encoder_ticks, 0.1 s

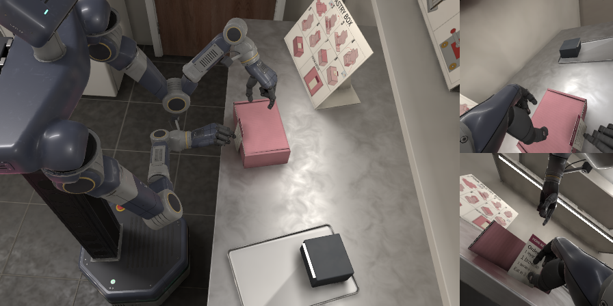R joints -11 30 -92 70 119 92 -72, 445 108 47, 83 2 -56, 56 1 83, 9, tips 15 30 125, 15 64 125, 7 43 74, -10 40 66, -21 39 60. L joints -1 42 9 94 25 -105 -23, 542 142 199, -5 -15 -99, -85 53 -4, 34, tips 15 -14 125, 15 -82 125, 6 -44 74, -10 -40 66, -21 -39 60. Torso joints 639. Base. Camera 373 -672 1130, 5 55 -83, 100 -6 2
1922,2386,1003,2841,3403,3094,1233,9,15,30,125,15,64,125,7,43,74,-10,40,66,-21,39,60,2037,2523,2146,3112,2329,850,1787,34,15,-14,125,15,-82,125,6,-44,74,-10,-40,66,-21,-39,60,639,0,0,2048

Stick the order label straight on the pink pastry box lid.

1922,2386,1003,2841,3403,3095,1233,9,15,30,124,15,64,126,6,43,74,-10,40,67,-21,39,60,2008,2459,2164,3233,2277,839,1931,25,15,-18,125,15,-75,126,6,-44,74,-10,-40,66,-21,-39,60,639,0,0,2048
